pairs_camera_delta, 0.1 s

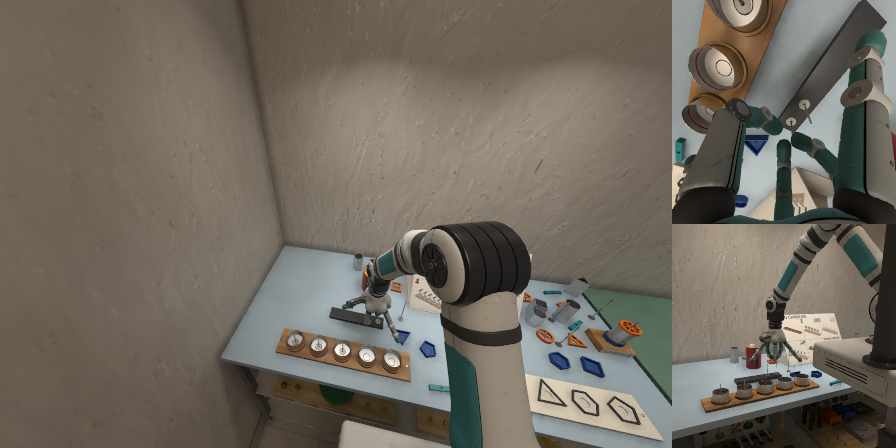R 138 344 837, 0 81 59, 58 -48 65, 16, tips 0 -16 133, 105 -34 136, 10 13 132, -9 13 133, -113 -37 129. Base. Camera 1709, 0 -81 -59

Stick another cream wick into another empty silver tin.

position x=+24 y=-9 z=+18 rotation rx=+0.4 ry=-4.1 rz=-3.0 grip=+1 thumb thumb_x=+0 thumb_y=+0 thumb_z=+0 index index_x=+5 index_y=-1 index_z=-4 middle middle_x=+0 middle_y=-1 middle_z=+0 ring ring_x=+0 ring_y=+0 ring_z=+0 little little_x=+1 little_y=+0 little_z=+0 | base forward=+0 left=+0 turn_left=+0.0
